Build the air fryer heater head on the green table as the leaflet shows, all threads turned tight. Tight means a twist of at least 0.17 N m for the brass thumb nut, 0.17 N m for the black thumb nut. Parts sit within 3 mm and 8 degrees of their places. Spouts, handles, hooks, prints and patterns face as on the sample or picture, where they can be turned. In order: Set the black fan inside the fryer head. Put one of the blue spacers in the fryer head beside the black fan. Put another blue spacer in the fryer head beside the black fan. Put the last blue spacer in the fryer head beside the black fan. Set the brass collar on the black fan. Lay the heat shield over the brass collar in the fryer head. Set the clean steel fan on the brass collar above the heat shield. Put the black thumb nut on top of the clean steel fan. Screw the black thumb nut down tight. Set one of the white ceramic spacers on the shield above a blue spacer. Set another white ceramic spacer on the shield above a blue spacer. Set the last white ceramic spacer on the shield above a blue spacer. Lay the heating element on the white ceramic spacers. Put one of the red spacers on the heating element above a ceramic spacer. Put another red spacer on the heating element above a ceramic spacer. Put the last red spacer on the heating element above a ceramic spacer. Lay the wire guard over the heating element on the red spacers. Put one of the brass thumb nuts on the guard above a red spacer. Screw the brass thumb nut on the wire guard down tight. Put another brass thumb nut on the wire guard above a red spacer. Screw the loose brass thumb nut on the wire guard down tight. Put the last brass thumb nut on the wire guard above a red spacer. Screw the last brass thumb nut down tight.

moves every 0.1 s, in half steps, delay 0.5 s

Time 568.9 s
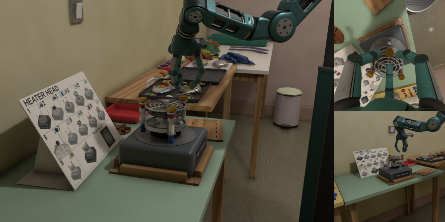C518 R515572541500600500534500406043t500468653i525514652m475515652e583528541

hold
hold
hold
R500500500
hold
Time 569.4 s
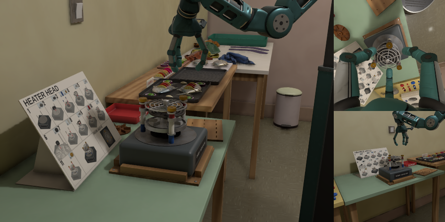C518 R515559541500600500534500406068t500457653i537521653m463521652e580526540

hold
hold
hold
hold
hold
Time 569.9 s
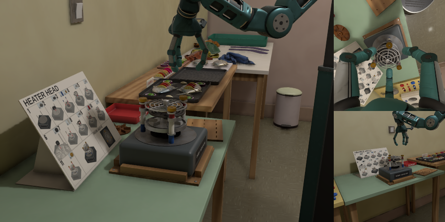C518 R515559541501600500534500406069t500457653i537521653m463521652e580526540

hold
hold
hold
hold
hold
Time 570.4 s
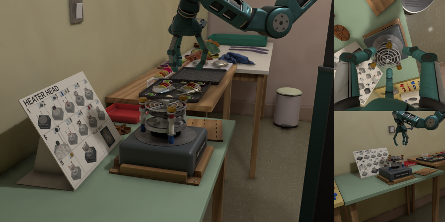C518 R515559541501600500534500406069t500457653i537521653m463521652e580526540

done
